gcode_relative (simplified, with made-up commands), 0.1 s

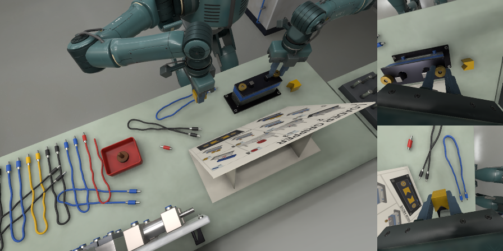R 386 -234 149, 1 0 -100, -100 -1 -1, 31. L 394 69 110, 0 0 -100, 40 91 0, 24. Base. Camera 693 -379 667, -39 13 -91, 40 92 -4

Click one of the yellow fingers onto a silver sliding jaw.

T1 G91 G1 X0.0 Y0.0 Z0.0 A0.0 B0.0 C0.0 S0.0
T2 G91 G1 X0.0 Y0.0 Z0.0 A0.0 B0.0 C-12.2 S0.0
